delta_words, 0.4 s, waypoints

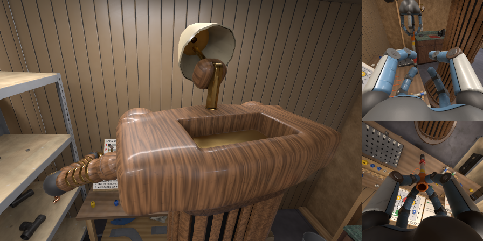R 70 709 932, 0 100 0, -98 0 19, 25, tips 0 -23 178, 21 0 178, 0 21 178, -23 0 178. L -285 728 926, 98 3 -19, -11 -71 -70, 51, tips 0 35 179, 35 0 179, 0 -35 179, -35 0 178. Base. Camera 1127, 2 39 92, 100 -5 0

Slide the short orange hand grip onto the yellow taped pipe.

R down 44 away 1 close 16t500518491i473500483m499476486r526499485 L right 0 tipaway 0 open 1t500500500i500500500m500499500r500500500 B500500500
